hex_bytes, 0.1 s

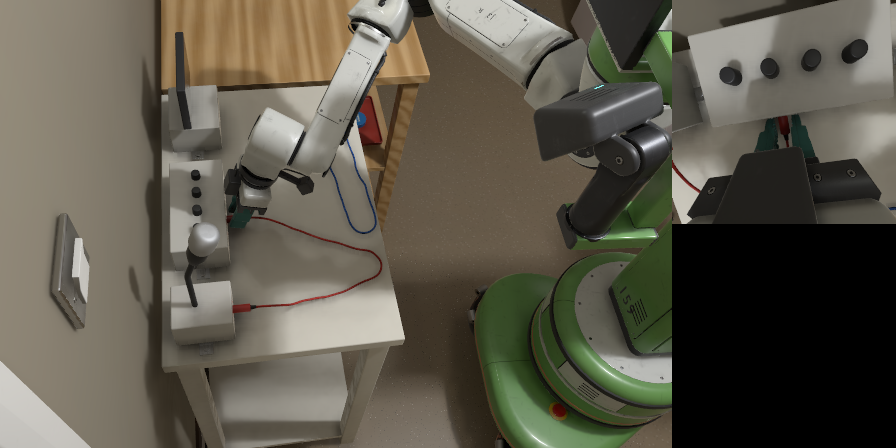R -113 976 648, -31 95 -5, -15 0 99, 22. Base. Camera 1024, 6 84 55, 100 -7 0

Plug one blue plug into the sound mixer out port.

80C7FA782800800800B57800800800
